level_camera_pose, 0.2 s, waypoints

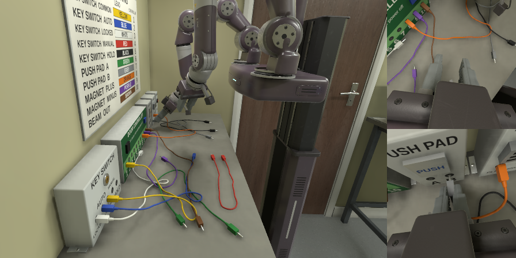R -163 358 1051, -66 76 0, 1 0 100, 11. L -26 228 822, -28 81 51, 87 -1 50, 31. Base. Camera 419, 1 36 93, 100 -4 0
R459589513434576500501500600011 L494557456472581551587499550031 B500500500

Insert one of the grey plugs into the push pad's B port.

R458589513434575500500500600000 L493557456
